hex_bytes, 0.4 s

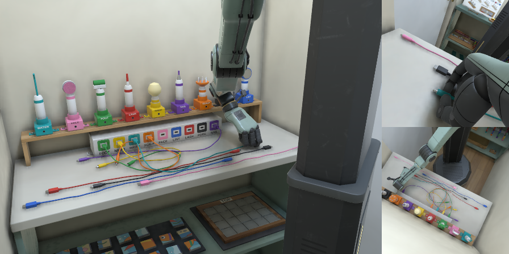R 231 537 1220, 21 97 11, 45 0 -89, 0, tips 23 44 127, 25 67 129, 8 52 84, -13 49 75. Base. Camera 533, -1 35 94, 100 2 0

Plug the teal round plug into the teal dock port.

8417FF6E6800800800FF27F47AD83F7E784583E8008027C180080D7C9800800800
